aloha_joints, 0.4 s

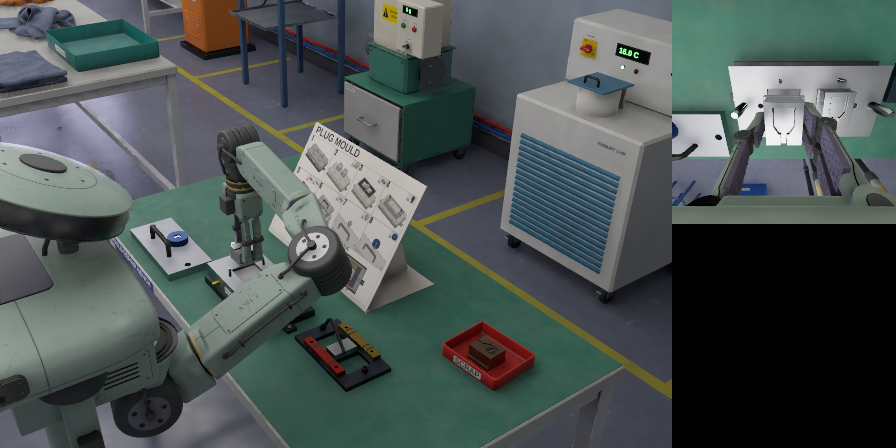R joints 11 114 -76 96 -64 101 90, 584 320 113, 0 0 -100, 0 -100 0, 44. Torso joints 506. Base. Camera -31 -950 984, 48 72 -50, 83 -56 0
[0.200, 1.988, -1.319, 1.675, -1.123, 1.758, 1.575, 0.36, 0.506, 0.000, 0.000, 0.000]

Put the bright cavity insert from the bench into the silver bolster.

[0.203, 1.983, -1.323, 1.684, -1.128, 1.749, 1.579, 0.25, 0.506, 0.000, 0.000, 0.000]
